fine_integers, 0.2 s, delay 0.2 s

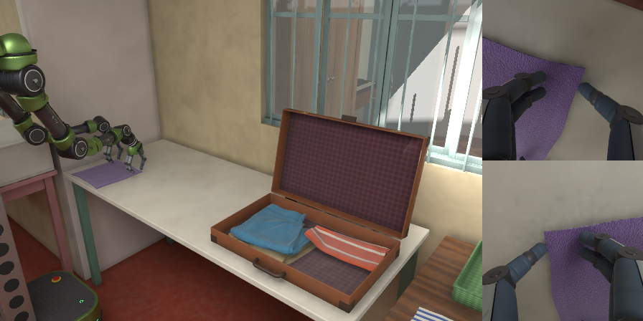R 628 -48 804, -6 0 -100, -100 3 6, 41, tips 0 -30 146, 12 29 147, -12 29 147. L 635 175 805, -6 0 -100, 98 18 -6, 42, tips 0 30 146, 12 -29 146, -12 -29 147. Base. Camera -509 -1820 1699, 69 61 -39, 66 -75 -2
62808,-4779,80449,21611,-22262,-641,4130,0,-2970,14572,1152,2866,14656,-1151,2874,14677,63510,17491,80525,-19845,-23791,594,4174,0,2986,14551,1152,-2890,14641,-1151,-2905,14670,0,0,0

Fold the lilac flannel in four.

62804,-4716,79758,21607,-22264,-641,4163,0,-2986,14573,1151,2883,14654,-1151,2830,14676,63479,17468,79926,-19847,-23795,590,4220,0,2973,14558,1151,-2923,14679,-1152,-2868,14668,4,-1,1
